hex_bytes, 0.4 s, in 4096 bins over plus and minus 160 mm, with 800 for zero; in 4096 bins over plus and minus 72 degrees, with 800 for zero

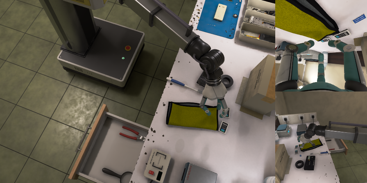R 340 914 281, 25 78 -57, 97 -24 9, 44, tips 0 -30 147, 26 16 147, -26 15 147. Camera 1242, 0 93 38, 100 0 0

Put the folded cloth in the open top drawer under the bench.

7E380787262991E593B0C800800800800800800800800800
